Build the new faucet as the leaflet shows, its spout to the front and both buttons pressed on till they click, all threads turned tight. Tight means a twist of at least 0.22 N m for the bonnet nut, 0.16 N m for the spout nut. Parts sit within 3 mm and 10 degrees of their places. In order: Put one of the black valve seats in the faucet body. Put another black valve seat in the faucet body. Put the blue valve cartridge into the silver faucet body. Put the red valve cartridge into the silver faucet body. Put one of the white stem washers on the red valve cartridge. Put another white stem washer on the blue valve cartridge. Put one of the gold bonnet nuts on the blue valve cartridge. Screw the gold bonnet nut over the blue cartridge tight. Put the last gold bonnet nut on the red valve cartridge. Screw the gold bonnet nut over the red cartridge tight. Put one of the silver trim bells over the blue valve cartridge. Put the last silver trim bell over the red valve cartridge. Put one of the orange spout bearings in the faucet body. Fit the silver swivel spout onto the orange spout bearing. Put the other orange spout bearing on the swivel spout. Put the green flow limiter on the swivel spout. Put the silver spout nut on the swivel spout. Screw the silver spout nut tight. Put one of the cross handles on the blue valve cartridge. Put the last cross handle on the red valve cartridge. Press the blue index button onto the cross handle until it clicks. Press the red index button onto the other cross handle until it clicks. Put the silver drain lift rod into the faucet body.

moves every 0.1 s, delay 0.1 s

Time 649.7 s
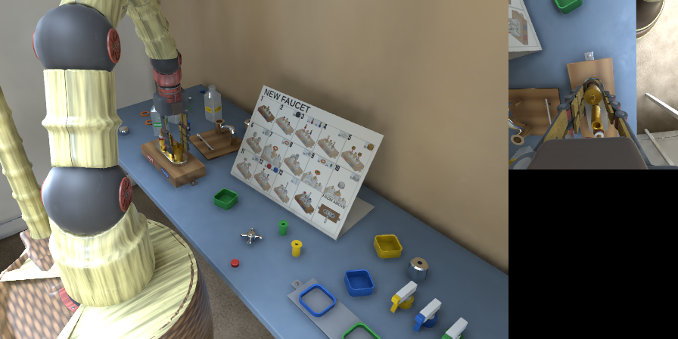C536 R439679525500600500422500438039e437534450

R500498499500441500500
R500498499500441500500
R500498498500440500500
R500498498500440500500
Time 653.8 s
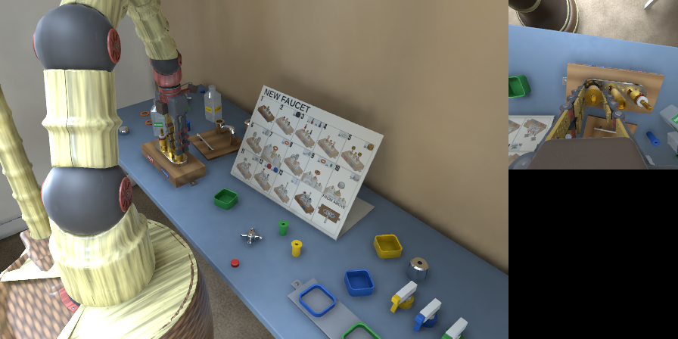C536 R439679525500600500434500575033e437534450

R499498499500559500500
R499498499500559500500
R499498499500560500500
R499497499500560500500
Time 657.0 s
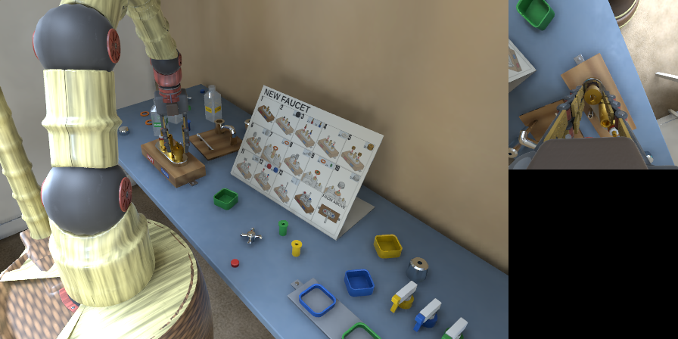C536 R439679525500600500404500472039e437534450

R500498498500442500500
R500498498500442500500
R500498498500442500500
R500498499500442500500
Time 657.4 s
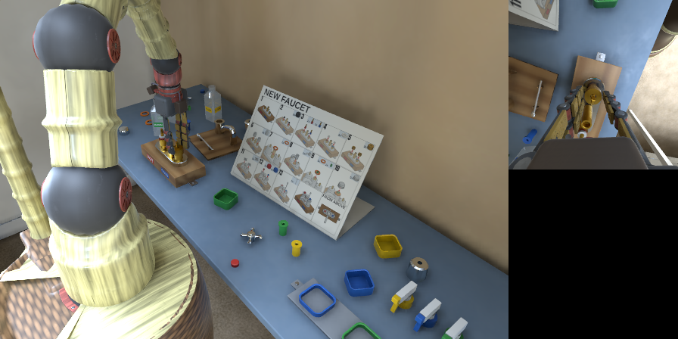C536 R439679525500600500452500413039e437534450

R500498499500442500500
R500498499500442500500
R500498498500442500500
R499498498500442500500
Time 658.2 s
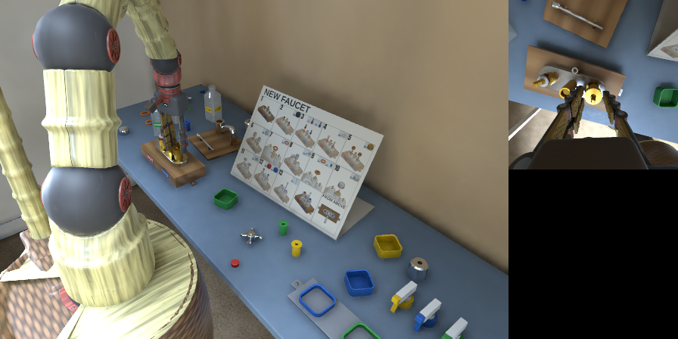C536 R439679525500600500589500455039e437534450

R500499498500442500500
R500498498500442500500
R500498498500442500500
R500498499500442500500
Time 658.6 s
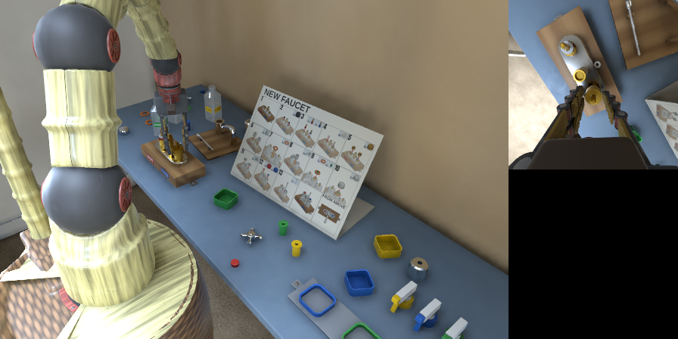C536 R439679525500600500594500534039e437534450

R500499499500442500500
R500498499500442500500
R500498499500442500500
R500498499500442500500
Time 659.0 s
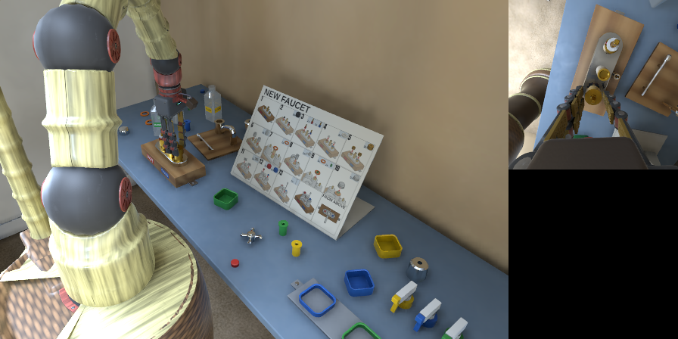C536 R439679525500600500541500591039e437534450

R499498498500442500500
R499498498501442500500
R500498498501446500500
R500498498500465500500
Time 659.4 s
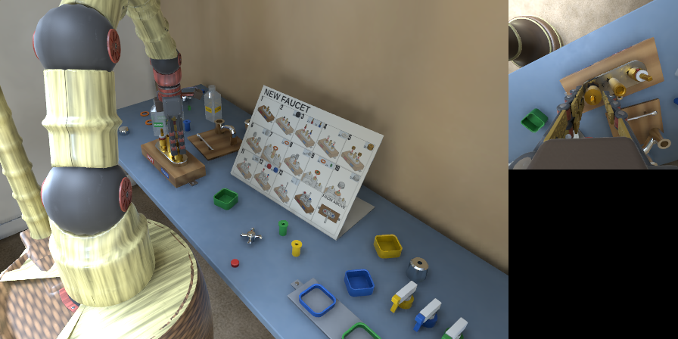C536 R439679525500600500462500593039e437534450

R500498499500485500500
hold
R500498499500500500461
hold
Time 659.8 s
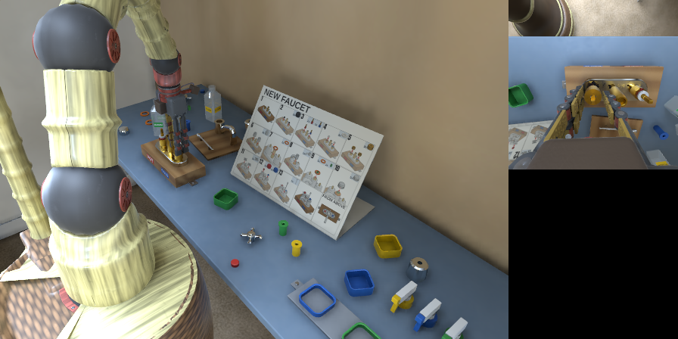C536 R439679525500600500435500576039e437534450

hold
hold
hold
hold
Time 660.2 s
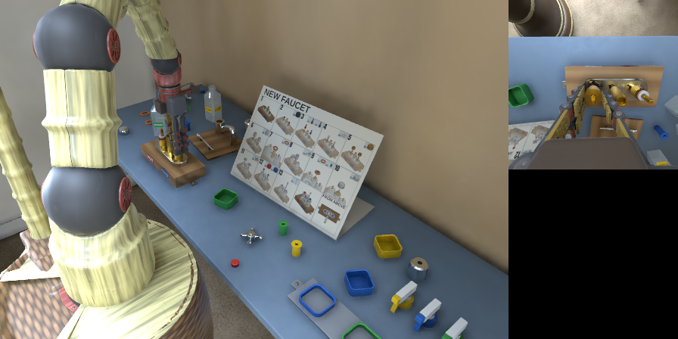C536 R439679525500600500435500576033e437534450

hold
hold
hold
hold
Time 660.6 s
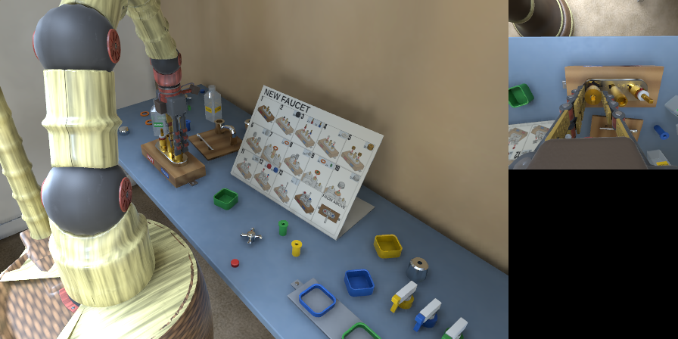C536 R439679525500600500435500576033e437534450

R500498499500522500500
R500498499500543500500
R500498499500555500500
R500498499500555500500
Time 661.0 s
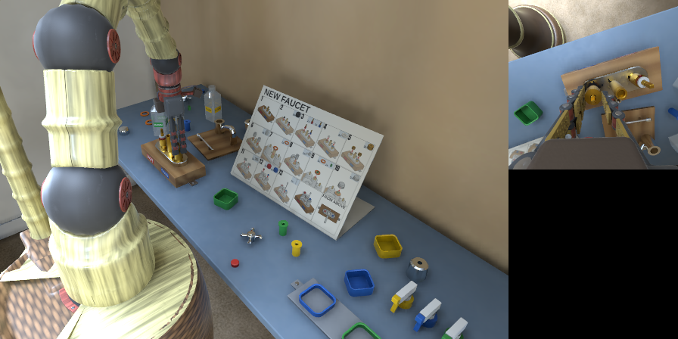C536 R439679525500600500468500595032e437534450

R500498499501556500500
R500498499501556500500
R500498498500555500500
R500498498500555500500
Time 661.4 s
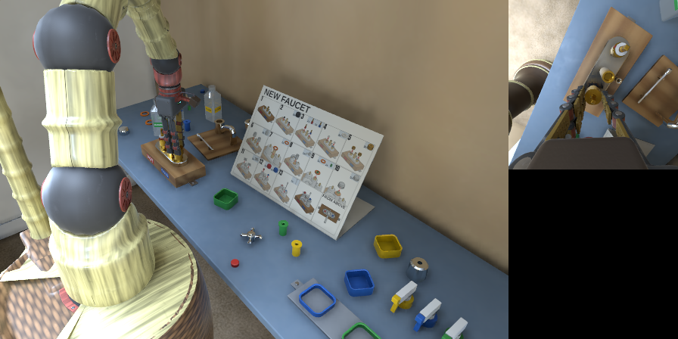C536 R439679525500600500543500590032e437534450

R500498498500556500500
R499498498500556500500
R499498498500555500500
R499498498500555500500
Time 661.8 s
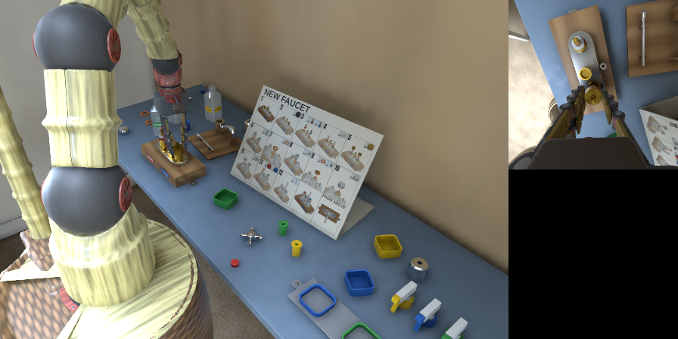C536 R439679525500600500594500535032e437534450

R499498498500556500500
R499498498500556500500
R499498498500556500500
R499498498500555500500
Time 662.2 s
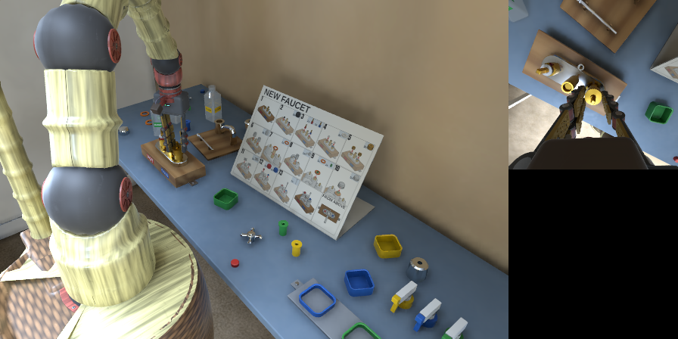C536 R439679525499600500591501460032e437534450

R499498498500555500500
R499498498500554500500
R499498498500547500500
R499498499500539500500
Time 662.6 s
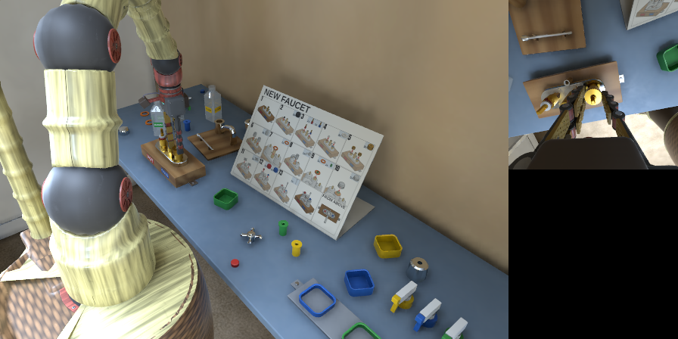C536 R439679525500600500539501408032e437534450

R499498499500534500500
R499498499500532500500
R499498499500533500500
R499498499500532500500
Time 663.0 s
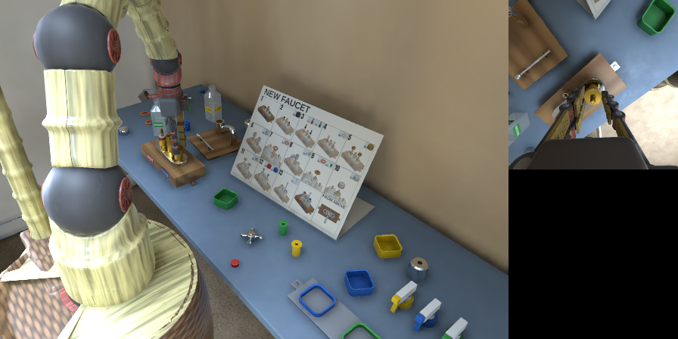C536 R439679525500600500494500400033e437534450

R500498499501526500500
R500498499501518500500
R500498498501512500500
R500498498500509500500
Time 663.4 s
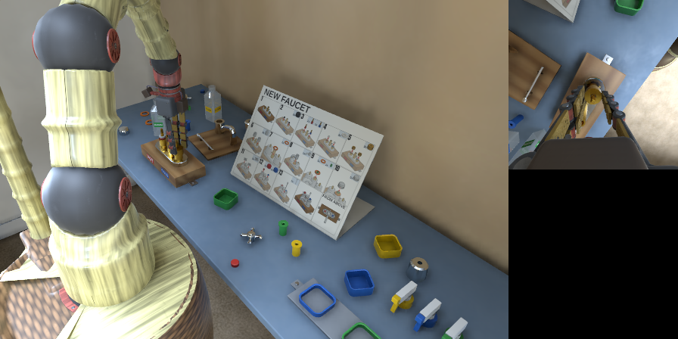C536 R439679525500600500464500407033e437534450

hold
hold
R500498499500504500500
R500498499500506500500
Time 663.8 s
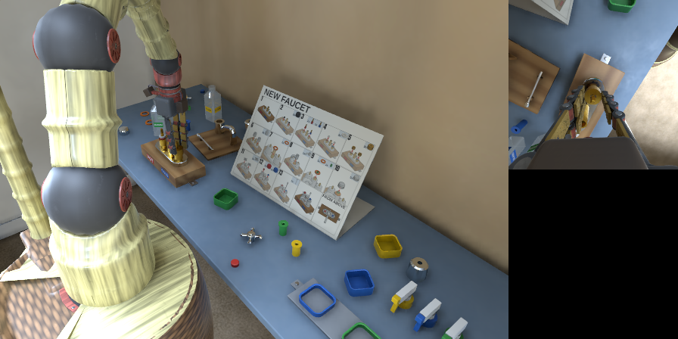C536 R439679525500600500458500409032e437534450

R500498499500505500500
R499498499500503500500
hold
hold
